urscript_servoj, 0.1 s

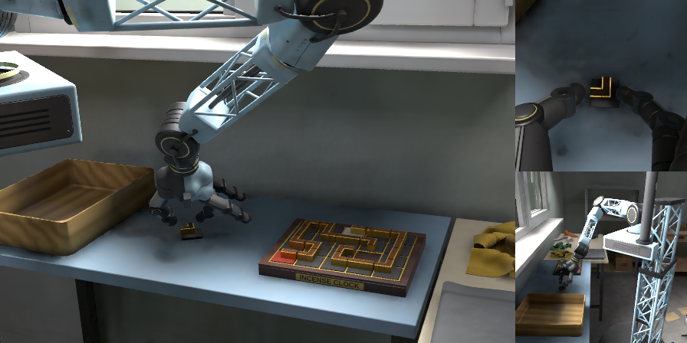R joints 30 85 46 131 23 -35 -23, 484 277 51, 21 50 -84, 93 -36 1, 39, tips 0 -32 176, 30 122 159, 0 30 178, -30 124 157. Torso joints 693. Camera -61 -992 624, 47 82 -33, 86 -51 -3
servoj([0.5215, 1.4922, 0.8074, 2.2911, 0.4027, -0.6162, -0.3980])
rq_move(190)
set_thumb([0.000, -0.032, 0.176])
set_index([0.030, 0.122, 0.159])
set_middle([0.000, 0.030, 0.178])
set_ring([-0.030, 0.124, 0.157])
set_torso([0.693])

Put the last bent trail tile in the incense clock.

servoj([0.5205, 1.4914, 0.8086, 2.2895, 0.4123, -0.6141, -0.3930])
rq_move(192)
set_thumb([0.000, -0.031, 0.176])
set_index([0.030, 0.125, 0.156])
set_middle([0.000, 0.029, 0.178])
set_ring([-0.030, 0.124, 0.158])
